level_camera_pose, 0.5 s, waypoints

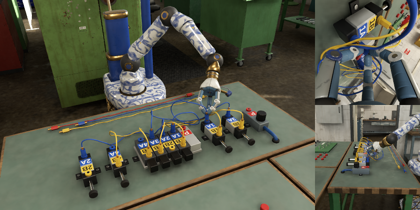R 186 607 910, -23 56 -80, -19 -83 -52, 10, tips 0 -17 146, 9 7 146, -8 6 146. Base. Camera 701, -2 53 85, 100 3 0
R546652477477556420481417448010t500500500i500500500m500500500 B500500500

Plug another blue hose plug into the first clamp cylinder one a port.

R547653478477556420481417447000t500500501i491493494m509493494
